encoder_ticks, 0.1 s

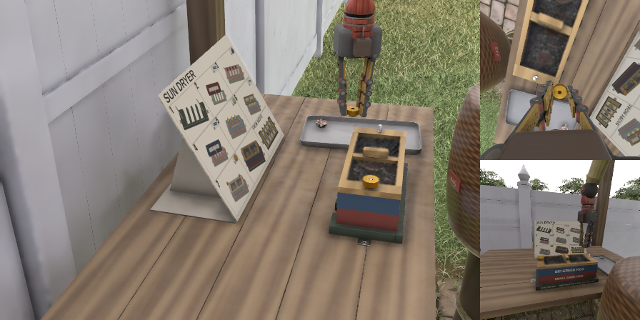R joints 12 3 26 121 0 30 -105, 423 -83 162, 0 0 -100, 100 5 0, 27. Torso joints 288. Camera 737 1114 672, -4 -88 -47, -100 6 -2
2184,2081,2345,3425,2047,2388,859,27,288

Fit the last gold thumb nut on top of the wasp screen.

2177,2036,2346,3467,2043,2390,625,20,288
